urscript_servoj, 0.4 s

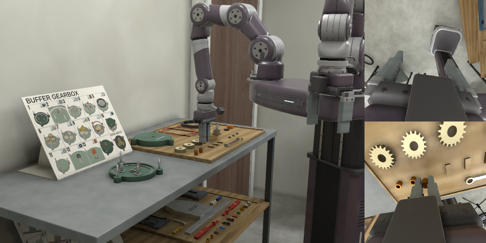R joints 58 42 33 115 1 -10 3, 192 -406 57, 0 0 -100, -88 -47 0, 14. L joints 39 -1 21 132 0 27 -39, 247 339 274, 0 0 -100, 0 -100 0, 94. Torso joints 864. Base. Camera 980 1118 483, -40 -89 -20, -91 41 1
servoj([1.0208, 0.7247, 0.5833, 2.0088, 0.0108, -0.1708, 0.0468]) # right
rq_move(216) # right
servoj([0.6822, -0.0138, 0.3712, 2.3078, -0.0008, 0.4763, -0.6816]) # left
rq_move(0) # left
set_torso([0.864])
set_base([0.000, 0.000, 0.0000])

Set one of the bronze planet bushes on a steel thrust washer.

servoj([0.7199, 0.7181, 0.5441, 1.9371, -0.0086, -0.0536, 0.3652]) # right
rq_move(254) # right
servoj([0.6827, -0.0148, 0.3713, 2.3088, -0.0003, 0.4759, -0.6826]) # left
set_base([0.000, 0.000, 0.0001])
